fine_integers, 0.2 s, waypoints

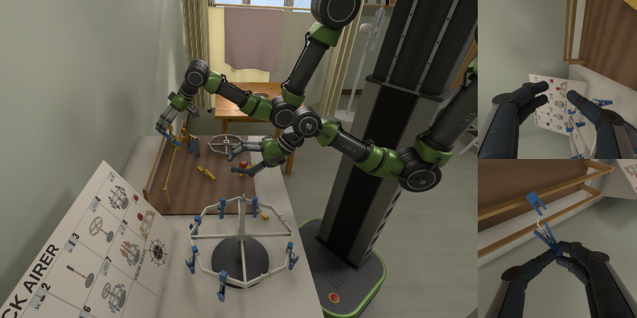R 561 -522 182, 76 3 -65, 44 70 56, 0, tips 0 -9 144, 12 8 147, -12 4 145. L 499 -179 198, 81 -53 -25, -17 20 -96, 28, tips 0 23 145, 12 -22 146, -12 -22 147. Base. Camera 899 302 662, -53 -61 -58, -77 64 3
56105,-52184,18152,8748,21473,4476,0,0,-915,14410,1151,845,14657,-1152,405,14511,49950,-17899,19806,-9211,18764,-13866,2768,0,2295,14525,1152,-2202,14648,-1151,-2164,14652,0,0,0

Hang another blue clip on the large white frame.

55877,-44479,17425,8743,20338,8238,0,0,-382,14183,1151,-11,14286,-1151,409,14507,49979,-17925,19808,-9214,18767,-13865,2763,0,2301,14521,1152,-2212,14643,-1152,-2175,14647,-2,-1,3
